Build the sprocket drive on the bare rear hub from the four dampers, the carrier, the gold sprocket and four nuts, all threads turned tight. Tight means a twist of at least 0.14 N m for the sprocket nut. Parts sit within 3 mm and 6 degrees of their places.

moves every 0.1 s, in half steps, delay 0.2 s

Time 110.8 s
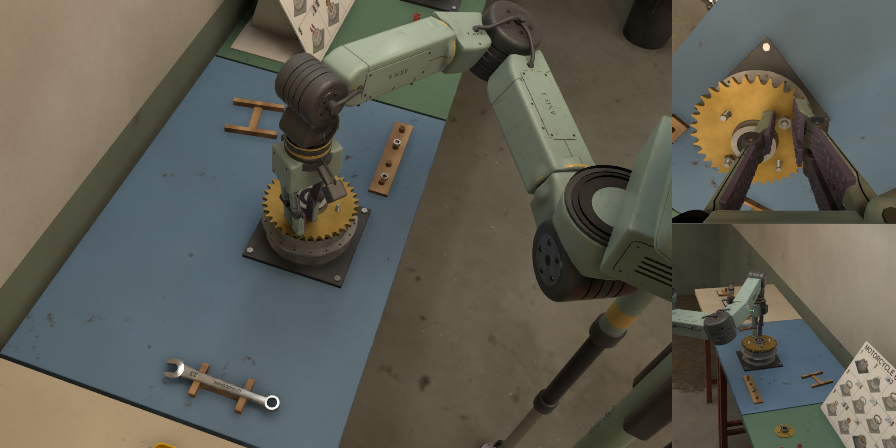C552 R506699408500600500415500447019e578654461

R497502497500576500500
R496500499500602500500
R494500500500610500500
R496500501500612500500
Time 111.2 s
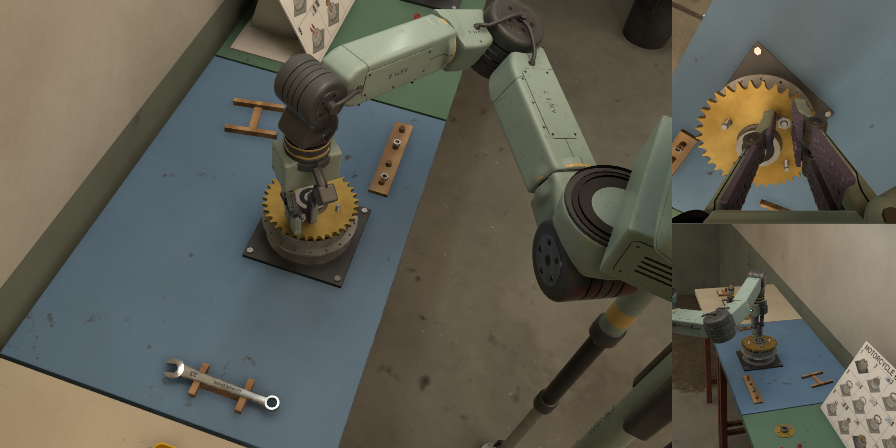C552 R506699408500600500402500479014e579650460

R496500501500596500504
R499500501500520500500
R503500500500436500500
R506500500500392500500
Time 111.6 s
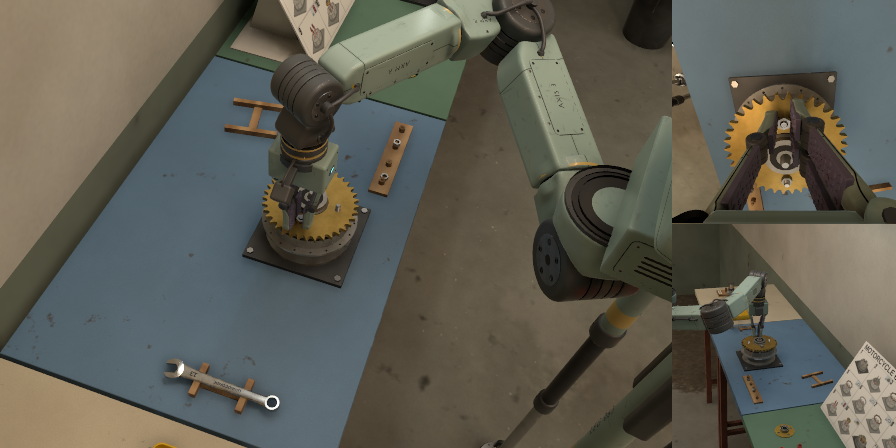C552 R505699408500600500411500546016e580644458

R506500500500382500500
R506500500500388500500
R503500500500406500491
R500500500500482500500
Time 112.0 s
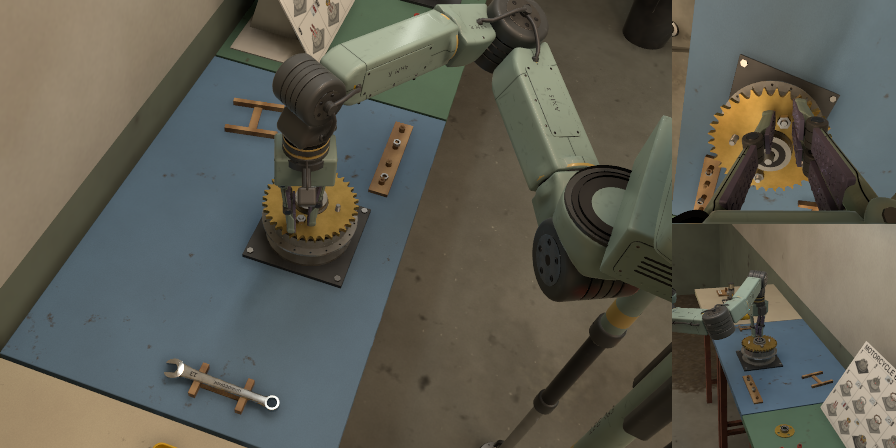C552 R506699408500600500403500474018e578653460

R497500500500562500500
R496500499500608500500
R496500499500618500500e508450489
R494500500500616500496
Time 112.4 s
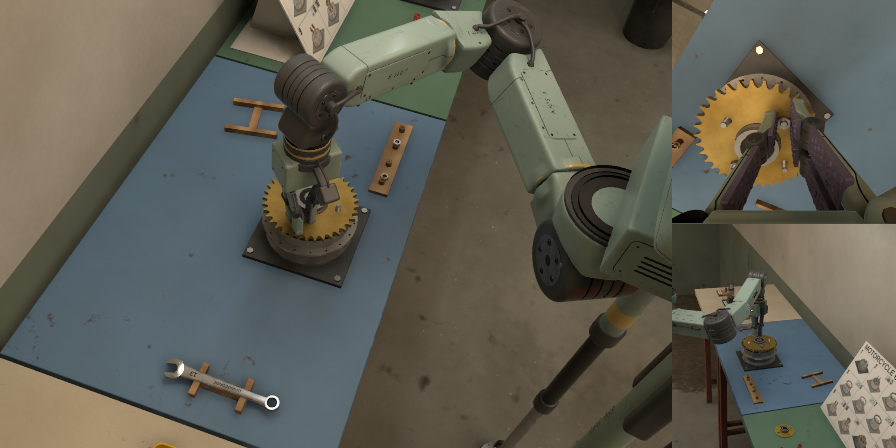C552 R506699408500600500403500477013e579651460

R496500501500596500510
R499500501500520500505
R503500500500436500500
R504500499500392500500
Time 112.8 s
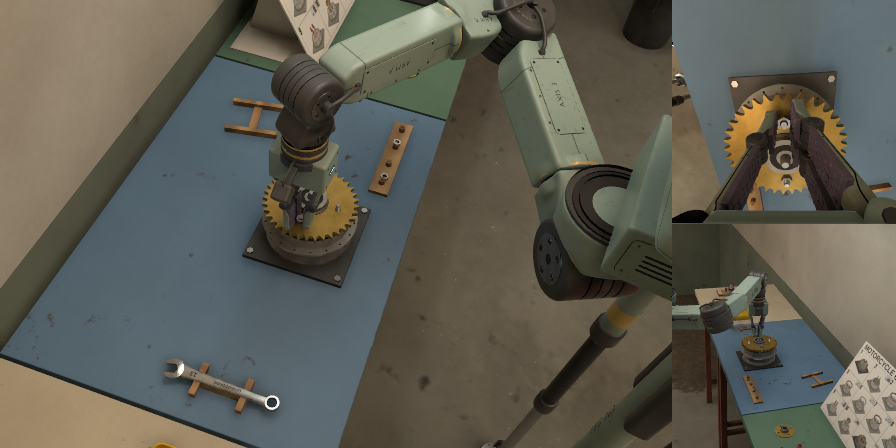C552 R505699408500600500411500546015e580644458

R506500500501386501500
R506500500500386500500
R504500501500402500491
R500500500500480500500
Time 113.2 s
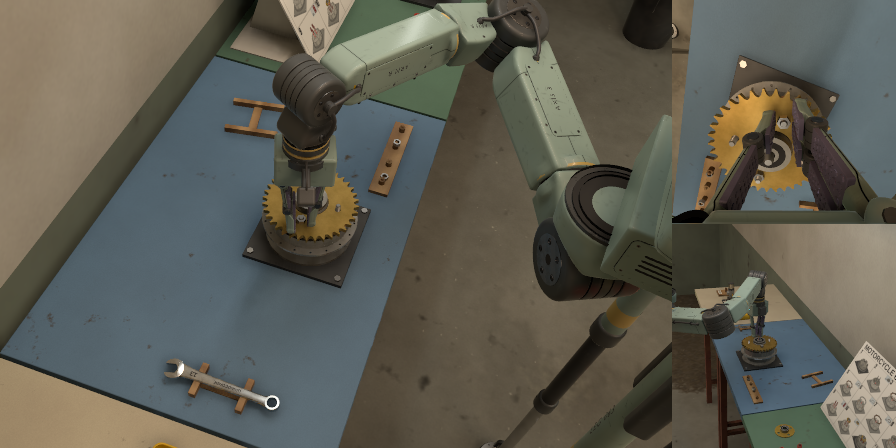C552 R506699408500600500403500476018e579652460

R499502499501562499500
R496500499501608499500
R494500500500616500500
R496500501500614500500
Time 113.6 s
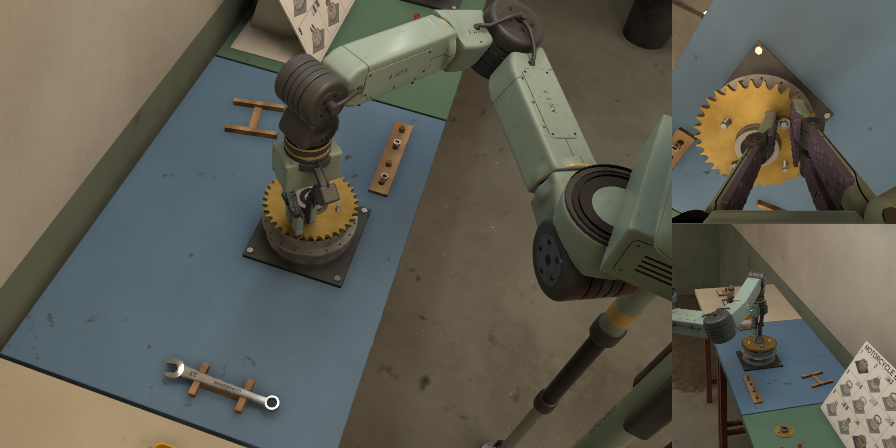C552 R506699408500600500403500478013e579650460

R496500501500594500510
R499500501500518500506
R503500500500436500500
R504500499500392500500
